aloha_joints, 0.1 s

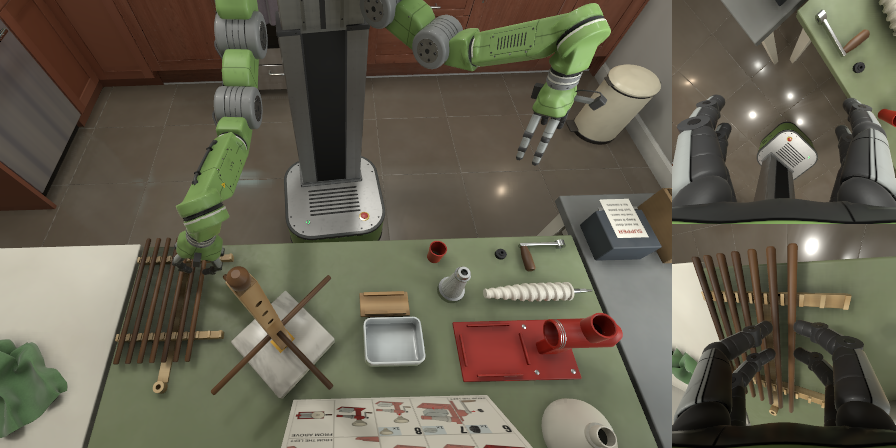R joints 10 16 31 54 116 122 39, 568 -375 70, -3 -37 -93, 7 93 -37, 22, tips 19 -20 146, 18 19 146, -18 19 146, -18 -19 147. L joints 43 -21 84 60 124 143 -144, 402 488 210, 15 13 -98, 71 -71 2, 126, tips 18 74 147, 18 -74 147, -18 -74 147, -18 74 147. Torso joints 692. Base. Camera 953 -60 854, -50 4 -86, 11 99 -2
[0.743, -0.374, 1.466, 1.039, 2.164, 2.504, -2.510, 1.00, 0.018, 0.074, 0.147, 0.018, -0.074, 0.147, -0.018, -0.074, 0.147, -0.018, 0.074, 0.147, 0.171, 0.279, 0.548, 0.942, 2.022, 2.132, 0.675, 0.18, 0.019, -0.020, 0.146, 0.018, 0.019, 0.146, -0.018, 0.019, 0.146, -0.018, -0.019, 0.147, 0.692, 0.000, 0.000, 0.000]

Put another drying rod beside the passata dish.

[0.743, -0.374, 1.466, 1.039, 2.164, 2.504, -2.510, 1.00, 0.018, 0.074, 0.147, 0.018, -0.074, 0.147, -0.018, -0.074, 0.147, -0.018, 0.074, 0.147, 0.170, 0.290, 0.507, 0.937, 2.053, 2.082, 0.717, 0.18, 0.019, -0.020, 0.146, 0.018, 0.019, 0.146, -0.018, 0.019, 0.146, -0.018, -0.019, 0.147, 0.692, 0.000, 0.000, 0.000]
